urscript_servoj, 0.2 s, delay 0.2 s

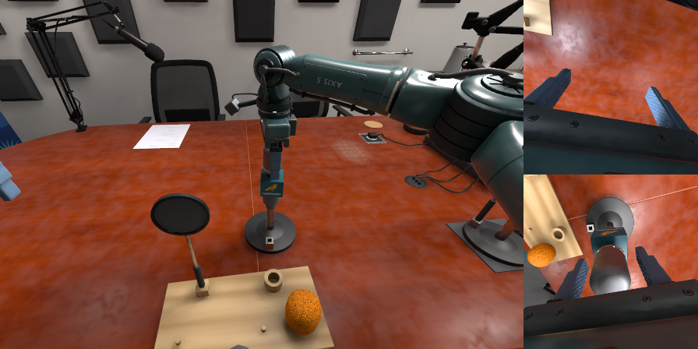R joints 103 15 -94 67 -79 94 -39, 550 -72 239, 1 -1 -100, 100 0 1, 70. L joints 132 71 -110 100 -74 107 -152, 401 399 314, 0 0 -100, 0 100 0, 110. Torso joints 330. Base. Camera 117 -8 524, 81 -7 -58, -9 -100 0
servoj([1.7947, 0.2698, -1.6435, 1.1658, -1.3751, 1.6448, -0.6779]) # right
rq_move(93) # right
servoj([2.3046, 1.2463, -1.9284, 1.7397, -1.2903, 1.8701, -2.6467]) # left
rq_move(0) # left
set_torso([0.330])
set_base([0.000, 0.000, 0.0000])

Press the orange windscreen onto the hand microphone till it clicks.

servoj([1.8269, 0.2615, -1.6276, 1.1397, -1.3571, 1.6843, -0.6905]) # right
rq_move(63) # right
